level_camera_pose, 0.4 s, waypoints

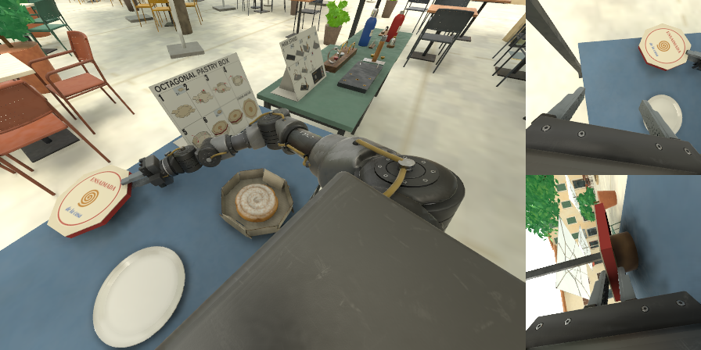R -440 468 337, -91 17 -37, 16 99 7, 17. L -558 251 -92, -27 87 42, 84 -1 55, 97. Base. Camera 1336, 0 78 62, 100 0 0
R390617334409517463516599507017 L360563227473587542584499555097 B500500500

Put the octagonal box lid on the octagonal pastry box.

R393605335409517463516598507014
